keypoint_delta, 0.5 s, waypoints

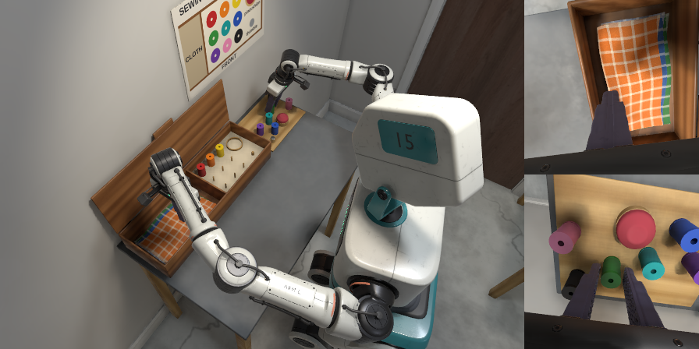R 49 1066 1090, -21 97 14, -55 0 -83, 35. L -219 976 542, 0 100 0, -83 0 55, 0. Base. Camera 1107, 1 81 58, 100 -1 0

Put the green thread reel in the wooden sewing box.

R500504500497499496502499504 L501500500 B500500501
